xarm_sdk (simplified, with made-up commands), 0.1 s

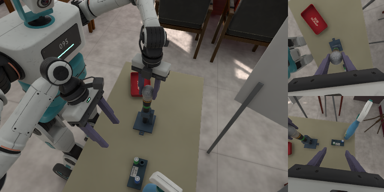R 442 -202 243, 46 4 -89, 10 -100 0, 80. L 489 26 217, 0 0 -100, 100 -4 0, 47. Base. Camera 637 -461 803, -21 61 -76, 92 38 5
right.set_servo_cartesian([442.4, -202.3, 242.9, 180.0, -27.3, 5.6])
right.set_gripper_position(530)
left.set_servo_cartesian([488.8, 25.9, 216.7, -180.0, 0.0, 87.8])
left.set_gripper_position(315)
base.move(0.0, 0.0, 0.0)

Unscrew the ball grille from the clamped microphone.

right.set_servo_cartesian([442.4, -202.5, 242.9, 180.0, -27.3, 5.6])
left.set_servo_cartesian([488.8, 25.9, 219.2, -179.9, 0.0, 103.8])
left.set_gripper_position(251)
base.move(-0.1, 0.0, 0.0)
